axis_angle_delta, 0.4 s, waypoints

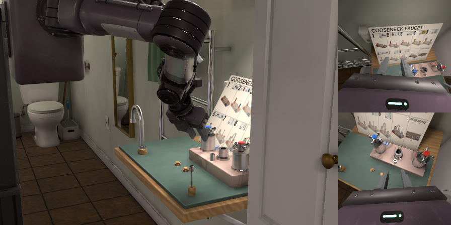R 459 -127 154, 56 30 -77, 46 -89 -1, 34. L 598 146 350, 65 -13 -75, -20 -98 -1, 34. Base. Camera -127 -1214 522, 40 89 -23, 91 -41 -1

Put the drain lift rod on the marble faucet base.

right position: -7.6 -9.3 -2.2; rotation: -0.07 0.13 -0.99 12.3; gripper: 3.7
left position: -0.1 -0.1 0.1; rotation: 0.77 -0.59 0.24 0.1
base: 0.0 0.0 0.0
